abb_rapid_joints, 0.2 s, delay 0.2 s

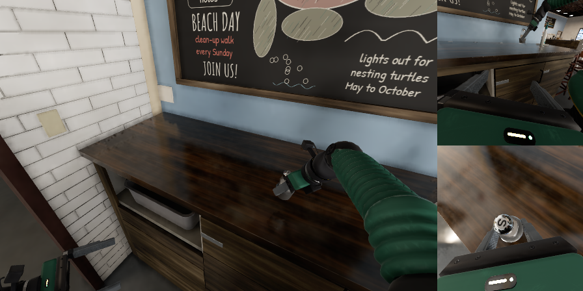R joints -4 14 -20 88 29 56 130, 597 -227 427, 48 21 -85, 41 -91 0, 57. L joints 73 27 17 121 58 89 23, 389 291 355, 51 -84 -19, -86 -49 -15, 110. Torso joints 643. Base. Head 0 31. Camera 127 4 893, 85 0 -53, 0 -100 0
T_ROB_R: MoveAbsJ [-3.8,13.9,-19.8,88.0,29.0,56.2,129.6], vmax, fine, tool0;
T_ROB_R: g_MoveTo 56.9;
T_ROB_L: MoveAbsJ [73.2,26.7,17.0,121.5,57.7,89.2,23.3], vmax, fine, tool0;
T_ROB_L: g_MoveTo 110.0;
Set_torso [643.5];
Set_base [0.0,0.0,0.0];
Set_head [-0.1,31.5];

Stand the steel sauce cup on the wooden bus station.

T_ROB_R: MoveAbsJ [-3.9,13.4,-19.8,88.4,28.8,56.0,129.6], vmax, fine, tool0;
T_ROB_R: g_MoveTo 51.0;
T_ROB_L: MoveAbsJ [73.5,26.4,16.9,121.8,57.6,89.4,23.0], vmax, fine, tool0;
Set_base [35.5,15.3,-3.5];
Set_head [-0.2,31.6];
